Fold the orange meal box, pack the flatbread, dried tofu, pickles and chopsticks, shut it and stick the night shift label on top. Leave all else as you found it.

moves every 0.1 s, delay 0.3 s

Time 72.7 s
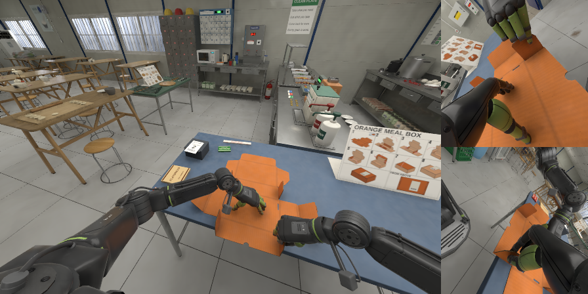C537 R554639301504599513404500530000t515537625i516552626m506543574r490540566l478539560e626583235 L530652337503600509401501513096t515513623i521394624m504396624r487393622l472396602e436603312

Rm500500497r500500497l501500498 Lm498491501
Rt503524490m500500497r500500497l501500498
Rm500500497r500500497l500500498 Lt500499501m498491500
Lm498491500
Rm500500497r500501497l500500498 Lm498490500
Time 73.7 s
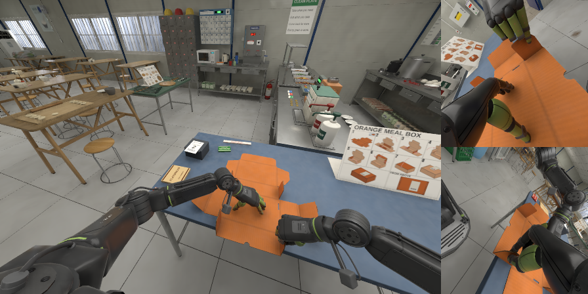C537 R555639302504599513405500530000t515538624i517549625m507544565r490541558l479540553e626583236 L530652337503600509401502513096t515511623i521394624m503392626r487393622l472396602e436603312

R506494524497500501500 Lm503506501
R507499526497500501500 Lm503508502
R507503527497500501500t502525489r499501499 Lm504510503
R507507526496500500500 Lt501499500m504512503
R507511525496500500500 Li502501501m505514504
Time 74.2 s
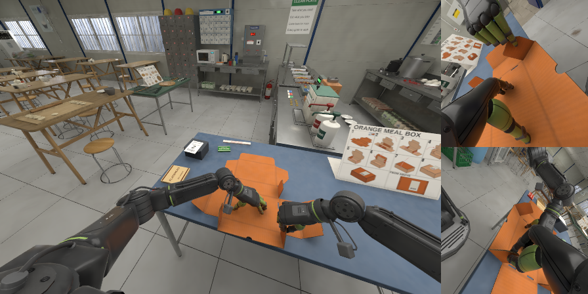C537 R558635311501600506404500530000t516537624i518549625m507544563r490542557l478541551e623582243 L530653337501600509401500512096t514512623i520393624m501383623r487393622l472396602e437603312

R507513522497500501500 Lm505516504
R506514519497500501500 Lt501498501m505518504
R504513514498500500500e491502513 Lm505520504
R503511510498500500500 Lt501497501i501500500m505521503
R502507506 Lm504522503
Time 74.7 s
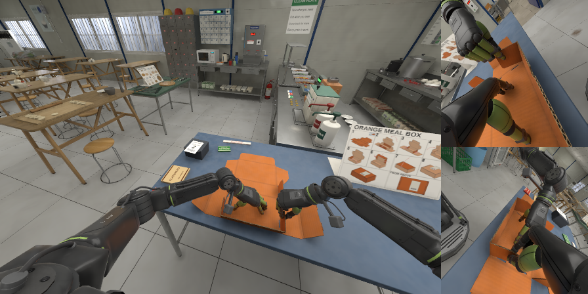C537 R561638324499600499404499530000t516537624i517549625m507544563r490542556l478541551e618585253 L530653337501600509401500512096t515514622i521394624m502383623r487393622l472396602e437603312

Lt500496501m503522503
R500502501 Lm503522503
Lt500495502m502523504
Lt501494502i501498499m502523503
Lt501493502m502523503
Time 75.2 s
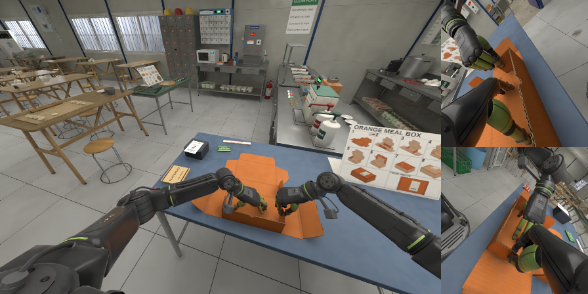C537 R563642328498600495404499530000t516537624i517549625m507544563r490542556l478541551e614586257 L530653337502600509401501512096t515514622i521396625m504389624r487393622l472396602e437603312

Rt500514495i502487494 Lt501492502i501497499m502523503
Rt500501500i500499500 Lm502523503
Rt500498500i500502500 Lt501492502i501496498m501523503
Rt500496500i499504500 Lm501524503
Rt499491500i498512500m500499502r500499502l500500501 Lt501492502
Rt499491499i497519500m500499506r500499504
